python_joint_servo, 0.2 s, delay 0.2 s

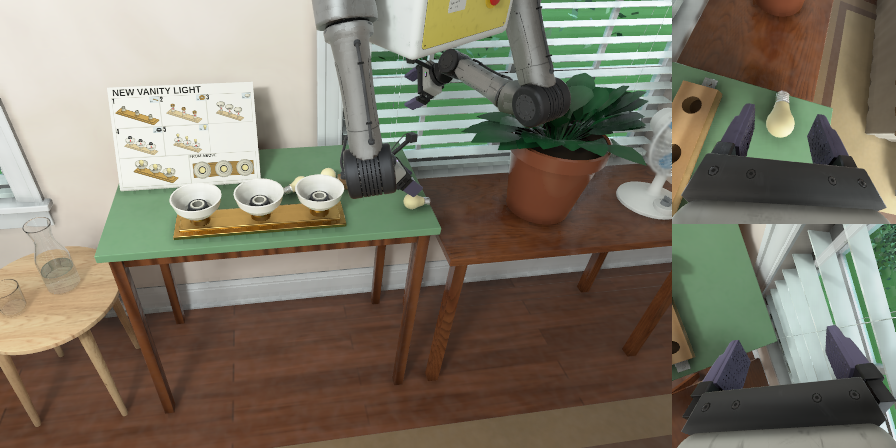R joints -40 -3 13 131 32 -49 99, 268 -258 230, 72 19 -67, 64 -56 53, 94. L joints -29 9 -39 99 40 -64 87, 44 -48 90, -29 -68 -67, -92 39 0, 66. Torso joints 620. Base. Camera -715 850 874, 60 -50 -63, -63 -78 2
right.servo_j([-0.691, -0.053, 0.223, 2.279, 0.551, -0.862, 1.729])
right.gripper.move(0.094)
left.servo_j([-0.514, 0.160, -0.672, 1.732, 0.696, -1.110, 1.527])
left.gripper.move(0.066)
torso.move(0.620)
base.move(0.000, 0.000, 0.000)

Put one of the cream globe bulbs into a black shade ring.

left.servo_j([-0.503, 0.135, -0.674, 1.653, 0.703, -1.059, 1.494])
